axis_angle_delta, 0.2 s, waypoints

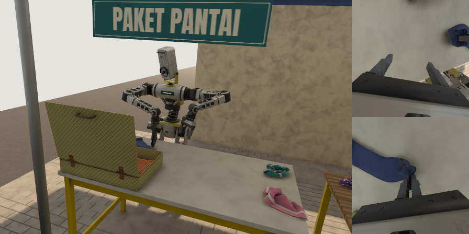R 399 21 99, 1 -1 -100, -5 100 -1, 8. L 403 265 173, 12 -22 -97, -50 -86 14, 90. Base. Camera 2054 746 808, -91 -31 -28, -34 94 6

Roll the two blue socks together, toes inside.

right position: 0.0 -0.3 0.4; rotation: 0.40 0.48 -0.78 0.5; gripper: 0.6
left position: 0.0 0.0 0.0
base: 0.0 0.0 0.0
